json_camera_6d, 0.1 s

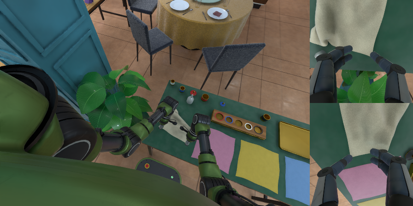R 235 238 951, 7 37 93, 50 -82 29, 42, tips 0 -30 146, 12 29 146, -12 29 146. L 70 143 1001, 7 37 93, -52 81 -28, 42, tips 0 30 145, 12 -29 146, -12 -29 147. Base. Head 22 62. Camera 1004, 0 -47 -88
{"right": {"position": [0.235, 0.238, 0.951], "rotation": [-0.862, -0.445, 0.243, 0.502, -0.815, 0.288], "gripper": 0.042, "thumb": [0.000, -0.030, 0.146], "index": [0.012, 0.029, 0.146], "middle": [-0.012, 0.029, 0.146]}, "left": {"position": [0.070, 0.143, 1.001], "rotation": [0.854, 0.460, -0.243, -0.516, 0.809, -0.281], "gripper": 0.042, "thumb": [0.000, 0.030, 0.145], "index": [0.012, -0.029, 0.146], "middle": [-0.012, -0.029, 0.147]}, "base": [0.000, 0.000, 0.000], "head": [0.383, 1.081]}

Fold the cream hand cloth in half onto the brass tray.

{"right": {"position": [0.235, 0.240, 0.968], "rotation": [-0.890, -0.399, 0.222, 0.456, -0.808, 0.374], "gripper": 0.042, "thumb": [0.000, -0.030, 0.145], "index": [0.012, 0.029, 0.146], "middle": [-0.012, 0.030, 0.146]}, "left": {"position": [0.075, 0.145, 1.018], "rotation": [0.865, 0.442, -0.237, -0.501, 0.786, -0.362], "gripper": 0.042, "thumb": [0.000, 0.030, 0.145], "index": [0.012, -0.030, 0.147], "middle": [-0.012, -0.029, 0.147]}, "base": [0.000, 0.000, 0.000], "head": [0.382, 1.081]}
